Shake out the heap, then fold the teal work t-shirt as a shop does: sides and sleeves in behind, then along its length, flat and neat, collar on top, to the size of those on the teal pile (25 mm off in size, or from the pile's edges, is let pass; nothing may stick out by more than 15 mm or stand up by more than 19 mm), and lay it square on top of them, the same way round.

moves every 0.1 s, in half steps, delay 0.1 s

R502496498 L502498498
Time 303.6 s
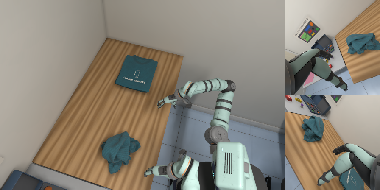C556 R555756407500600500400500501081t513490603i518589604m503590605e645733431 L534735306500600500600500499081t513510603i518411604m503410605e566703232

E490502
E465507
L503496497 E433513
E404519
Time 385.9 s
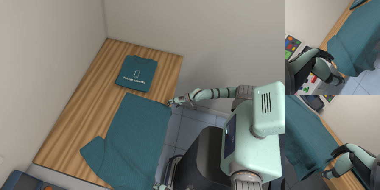C556 R576803440471596501404471503055t512506605i518573605m503573605e683755443 L544781294490599502586510450061t513498604i518424605m504424605e622765238

R511470516500500492500i500501500
R507458517500502492500
R505448517500504494500 L500498500
R503444518500504494500
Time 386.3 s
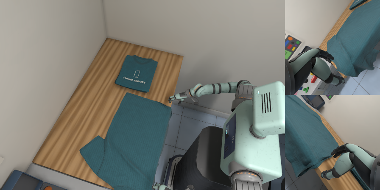C556 R578796443477597501403477504057t512504605i518574605m503574605e683749449 L544781294490599502586510450061t513498604i518424605m504424605e622765238

R503446518500504492500
R503446518500506492500
R504454513500504494500
R502474506
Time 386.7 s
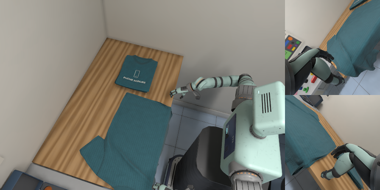C556 R579784447482598502402482507057t512504605i518574605m503574605e682742455 L544781294490599502586510450061t513498604i518424605m504424605e622765238

hold
hold
hold
hold
R496494499500502500500i500499500m500499500 L494494502t500499500i500501500m500501500
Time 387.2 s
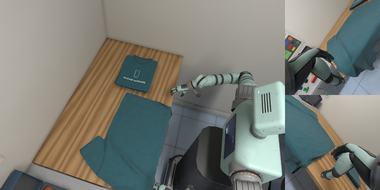C556 R579783448483599502402483507057t512504605i518574605m503574605e682741456 L544781294490599502586510450061t513498604i518424605m504424605e622765238

R474474497499504498500t500501500 L469476513500496500500
R452456493499504498500 L440458528501494502500t500498500i500502500
R439448491499506498500t500505500i500496500m500498500 L425450535501494502500m500501500e391512534
R437446492499506498500t500501500i500498500 L425448535501492502500t500498500i500502500m500502500e392506538
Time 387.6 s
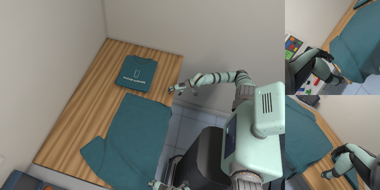C556 R572776447484599502402484510056t512505605i518573605m503573605e676741458 L536775298489599502588511453059t513497604i518425605m504425605e610767240

R439444491499506498500t500504500i500496500m500498500 L427448534501492502500t500494500i500502500e396498537
R443444490499506498500t500499500i500499500m500500499 L431446533501492504500t500498500m500502500e401490540
R443444490499506498500t500501500i500501500m500499500 L431446533501492504500t500494500i500503500m500502500e408482542
R443444490499506498500t500499500i500501500 L431446533503494503500t499500500i500501500e415478544
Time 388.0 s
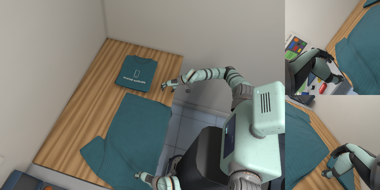C556 R558765445486599502402486515051t513507605i518570605m503572605e658740464 L519764306488599501590512459054t513493604i518427605m504427605e587766249

R443442490499506498500t500501500 L431446533503494503500t500501500i500501500
R443444490499506498500i500499500m500499500 L431448533501492504500t500501500i500501500m500502500
R443444490499506498500t500505500i500496500m500498500 L431448533501492504500
R443444490499506498500t500501500i500498500 L431448533501492504500t500498500i500502500m500502500
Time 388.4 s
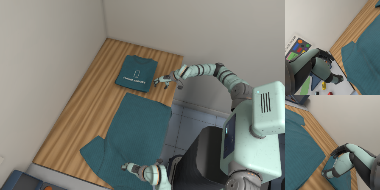C556 R543752443489599502403489521049t513509605i518570605m503570605e635734467 L500751315486599502592514464051t513493604i518429605m504429605e564758262

R443444490500504500500t500505500i500496500m500498500 L432446532501492504500t500494500i500503500
R443446492500504500500t500499500i500499500m500499500 L432446531502494506500t500498500i500502500m500502500
R443446490499506498500t500500499i500501500e424478483 L430448531502494506500t500493500i500504500m500503500
R443444490499506498500t500500499i500500501e425476478 L431448533501492504500t500500501i500501500m500502500
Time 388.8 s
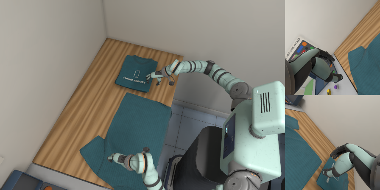C556 R532742442490600502403490524045t513511605i518567605m503569605e622730466 L486741322484599501594516469046t513489604i518431605m504431605e554750269

R443444490500506500500t500501500i500500501m500499500 L431448533503492503500t500501500
R449448490500506500500i500499500 L436452529503492503500t500502500
R471466492500504500500 L461470518501496504500
L490488503
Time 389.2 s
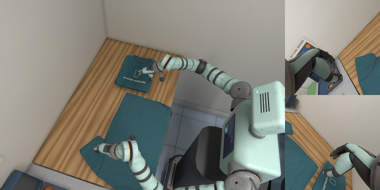C556 R519731440492600502404492528044t513511604i518567606m503568605e605722460 L471731329483599501595517475044t513489605i518432605m504432605e543736281

hold
hold
R502496499
hold
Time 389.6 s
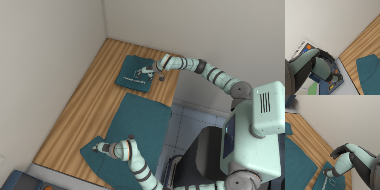C556 R519730439492600502404492528044t513511605i518567605m503568605e605722460 L471731329482598502595518474044t513489605i518432605m504432605e543736281

hold
hold
hold
hold
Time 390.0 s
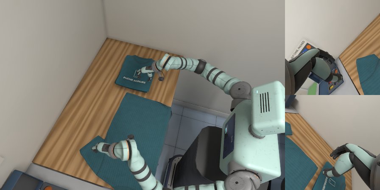C556 R519730440492600502404492528044t513511605i518567605m503568605e605722460 L471731329482598502595518474044t513489605i518432605m504432605e543736280

B503497500
B513490500
B525481500
B535474500
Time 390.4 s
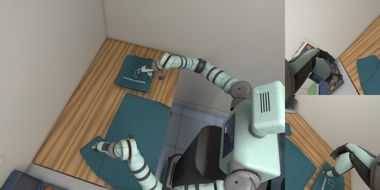C556 R516729443491600503404491528044t513511605i518567605m503568605e601722466 L468730332481598502595519475044t513489605i518432605m504432605e539736286

L491504517 B539471500
B536473501
B527479501
B514488500
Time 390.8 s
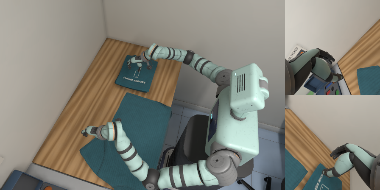C556 R501732463493600501404493528044t513511605i518567605m503568605e589722481 L453732352483598501595517474044t513489605i518432605m504432605e528736301

hold
hold
hold
hold
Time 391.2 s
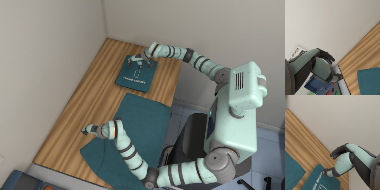C556 R505729460491600503404491528044t513511605i518567605m503568605e589722482 L456730349481598502595519475044t513489605i518432605m504432605e527736302

hold
hold
hold
hold
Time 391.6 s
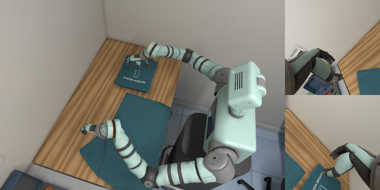C556 R502731462492600502404492528044t513511605i518567605m503568605e589722482 L454731352482598501595518474044t513489605i518432605m504432605e527736303

hold
hold
R500502500 L500502500
R498510501e499504502 L499510502e497510505
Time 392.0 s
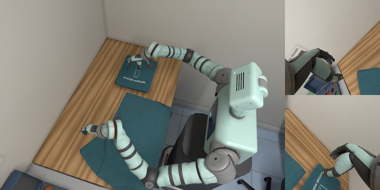C556 R503730461492600502404491528044t513511605i518567605m503568605e589722482 L455731350482598502595518475044t513489605i518432605m504432605e527736302

R500520500e498508507 L500518500e497524505
R502528499e498520509 L502526499e495536506
R502532499500500500500e497526509 L502534499500500500500e493544506
R501540498e497532509 L501542498e493550506
